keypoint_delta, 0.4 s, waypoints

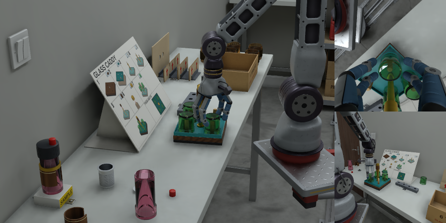R 134 768 1686, 0 100 0, -83 0 -56, 57, tips 19 -36 146, 18 37 146, -18 37 146, -18 -37 146. Base. Camera 1672, -1 40 92, 100 2 0

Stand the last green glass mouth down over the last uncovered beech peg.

R497387515488501520514501479t500500500i500501500m500501500r500500500 B500500500
